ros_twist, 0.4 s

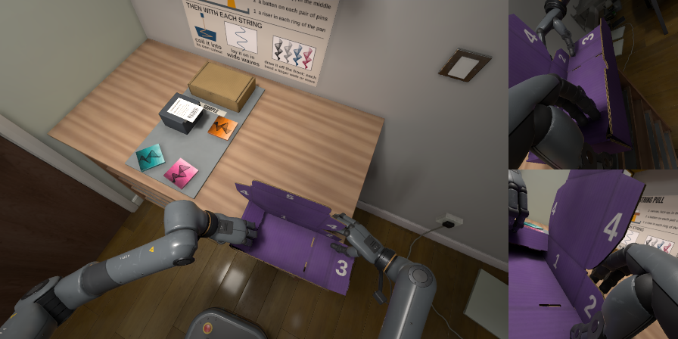R 612 -215 895, 7 60 -80, 55 64 53, 54, tips 19 16 124, 27 86 125, 6 86 125, -16 86 121. L 498 49 916, 5 2 -100, -32 95 0, 44, tips 17 -20 123, 26 -78 124, 6 -82 124, -16 -82 121. Base. Camera 403 -69 1636, 41 19 -89, 36 -93 -3

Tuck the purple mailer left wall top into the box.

right_twist: {linear: {x: 0.000, y: 0.000, z: 0.000}, angular: {x: 0.00, y: 0.00, z: 0.00}}
right_gripper: {position: 0.049}
right_thumb: {thumb_x: -0.001, thumb_y: 0.009, thumb_z: 0.000}
right_index: {index_x: -0.001, index_y: -0.011, index_z: 0.001}
right_middle: {middle_x: 0.000, middle_y: -0.011, middle_z: 0.001}
right_ring: {ring_x: 0.000, ring_y: -0.019, ring_z: -0.002}
left_twist: {linear: {x: 0.015, y: -0.002, z: -0.002}, angular: {x: 0.08, y: 0.10, z: -0.50}}
left_gripper: {position: 0.038}
left_thumb: {thumb_x: 0.000, thumb_y: -0.009, thumb_z: -0.001}
left_index: {index_x: -0.001, index_y: 0.007, index_z: 0.000}
left_middle: {middle_x: 0.000, middle_y: 0.006, middle_z: -0.001}
left_ring: {ring_x: 0.000, ring_y: 0.005, ring_z: 0.000}
cmd_vel: {linear: {x: 0.000, y: 0.000}, angular: {z: 0.000}}
